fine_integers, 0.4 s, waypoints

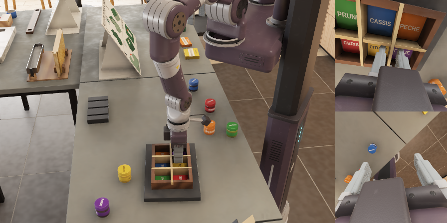R 317 -145 1081, 0 0 -100, 0 -100 0, 94. L 99 417 847, 0 0 -100, 51 -86 0, 24. Base. Camera -352 1262 1707, 41 -71 -58, -87 -49 -1
31720,-14545,108136,31395,-1,-23,9400,9874,41714,84692,-30284,-8247,33,2435,0,0,0

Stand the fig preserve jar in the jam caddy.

31722,-14575,108135,31399,-1,-37,9400,11091,45122,89817,-30273,-8245,25,6435,-12,1,-2
